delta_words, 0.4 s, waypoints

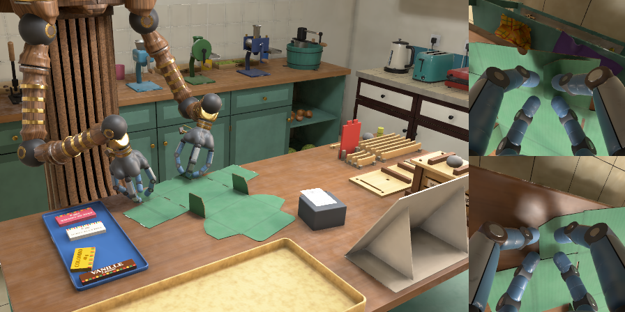R -324 782 1482, 19 96 21, 98 -20 4, 36, tips 0 -28 179, 27 0 179, 0 27 179, -28 0 179. L -161 774 1658, -29 89 -34, -12 32 94, 31, tips 0 23 176, 27 0 179, 0 -28 178, -25 -2 177. Base. Camera 807, 1 39 92, 100 -2 0

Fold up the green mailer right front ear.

R right 7 down 6 away 8 tipaway 0 open 1t500500500i500500500m500500500r500500500 L left 1 down 9 near 2 tipaway 0 open 15t500515507i500500500m500500500r492507504 B500500500
